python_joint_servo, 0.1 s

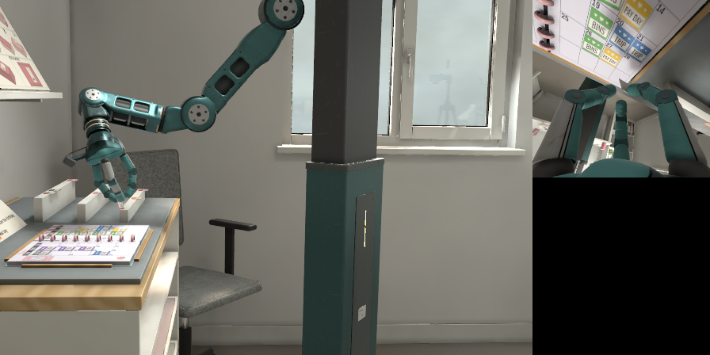R joints -42 33 69 44 -111 115, 332 327 963, -25 -22 -94, 61 -79 2, 21, tips 0 -18 152, 17 10 153, -16 9 153. Torso joints 794. Base. Camera -799 1478 1205, 52 -84 -12, -85 -53 2
arm.servo_j([-0.739, 0.573, 1.213, 0.761, -1.935, 2.006])
arm.gripper.move(0.021)
arm.move_thumb(0.000, -0.018, 0.152)
arm.move_index(0.017, 0.010, 0.153)
arm.move_middle(-0.016, 0.009, 0.153)
torso.move(0.794)
base.move(0.000, 0.000, 0.000)

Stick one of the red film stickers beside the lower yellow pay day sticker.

arm.servo_j([-0.782, 0.603, 1.123, 0.713, -1.954, 1.974])
arm.gripper.move(0.020)
